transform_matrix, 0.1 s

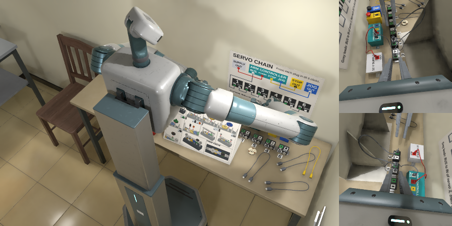R 467 -303 109, 0 57 -82, 100 0 0, 23. L 468 -118 106, -1 -61 -79, -100 1 1, 23. Base. Camera -663 -660 1528, 52 40 -75, 53 -84 -8
right matrix: -0.004 1.000 0.003 0.467 0.824 0.002 0.567 -0.303 0.567 0.005 -0.824 0.109; gripper: 0.023
left matrix: -0.002 -1.000 -0.009 0.468 -0.794 0.007 -0.608 -0.118 0.608 0.006 -0.794 0.106; gripper: 0.023
base: 0.000 0.000 0.000

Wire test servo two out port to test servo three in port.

right matrix: -0.005 1.000 0.000 0.467 0.823 0.004 0.568 -0.310 0.568 0.003 -0.823 0.121
left matrix: -0.002 -1.000 -0.010 0.468 -0.794 0.007 -0.608 -0.110 0.608 0.007 -0.794 0.119
